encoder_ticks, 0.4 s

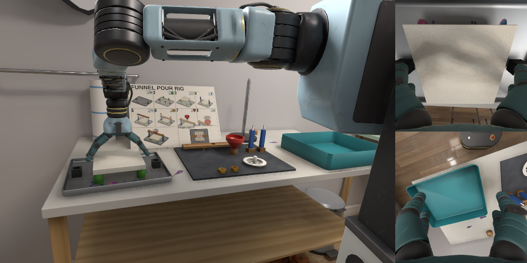R joints 109 54 -94 108 -75 98 145, 441 -207 289, 0 0 -100, 0 100 0, 112, tips 19 -66 131, 19 66 131, -19 66 131, -19 -66 131. L joints 87 103 -110 89 -89 67 -84, 298 609 56, 0 0 -100, 36 -93 0, 112, tips 18 88 118, 19 -87 118, -19 -87 118, -19 89 117. Torso joints 714. Base. Camera -390 389 338, 96 -4 -26, -3 -100 6
3292,2657,983,3279,1191,3160,3701,112,19,-66,131,19,66,131,-19,66,131,-19,-66,131,3039,3223,798,3058,1038,2814,1094,112,18,88,118,19,-87,118,-19,-87,118,-19,89,117,714,0,0,2048

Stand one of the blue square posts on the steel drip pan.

3292,2656,983,3278,1191,3160,3701,112,19,-66,131,19,66,131,-19,66,131,-19,-66,131,3048,3255,875,3090,1026,2901,1096,112,18,90,116,19,-91,115,-19,-90,115,-19,90,116,714,0,0,2048
